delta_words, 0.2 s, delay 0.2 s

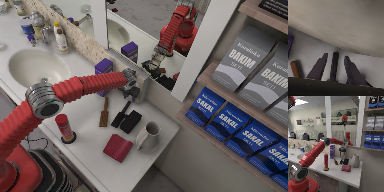R 61 937 702, 11 97 24, 91 0 -41, 50. Camera 1853, 13 78 61, 99 -17 0

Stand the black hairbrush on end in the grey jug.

R right 2 down 27
